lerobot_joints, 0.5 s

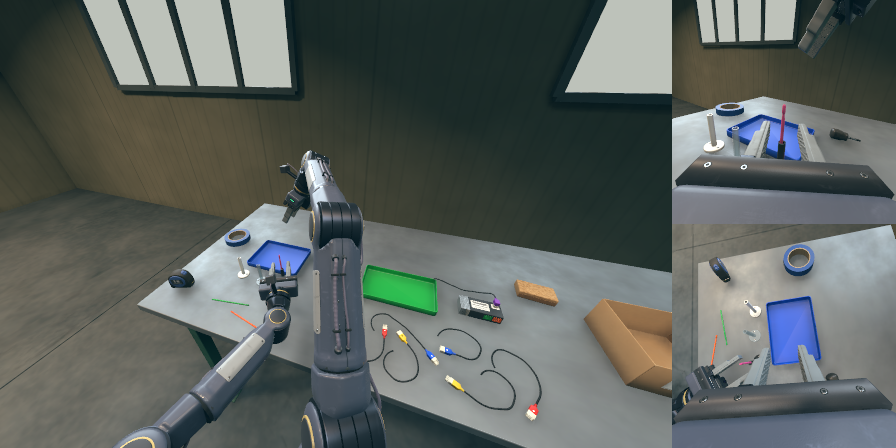R joints 43 29 -8 42 17 81 -58, 477 -635 237, 47 10 -88, 10 -99 -6, 39. L joints -39 106 67 49 -8 -36 103, 442 -516 112, 58 -82 0, -82 -58 0, 39. Torso joints 474. Camera 13 -84 658, 38 -75 -54, -89 -45 0
{"right_j1.pos": 43.5, "right_j2.pos": 28.7, "right_j3.pos": -8.4, "right_j4.pos": 42.3, "right_j5.pos": 17.3, "right_j6.pos": 80.8, "right_j7.pos": -58.5, "right_grip.pos": 35, "left_j1.pos": -39.0, "left_j2.pos": 106.2, "left_j3.pos": 66.9, "left_j4.pos": 48.5, "left_j5.pos": -8.1, "left_j6.pos": -36.3, "left_j7.pos": 103.3, "left_grip.pos": 35, "t1.pos": 474.0}

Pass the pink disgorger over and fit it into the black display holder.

{"right_j1.pos": 43.5, "right_j2.pos": 28.7, "right_j3.pos": -8.4, "right_j4.pos": 42.3, "right_j5.pos": 17.3, "right_j6.pos": 80.8, "right_j7.pos": -58.5, "right_grip.pos": 35, "left_j1.pos": -30.8, "left_j2.pos": 100.4, "left_j3.pos": 66.1, "left_j4.pos": 70.6, "left_j5.pos": -3.2, "left_j6.pos": -48.5, "left_j7.pos": 98.3, "left_grip.pos": 50, "t1.pos": 474.0}
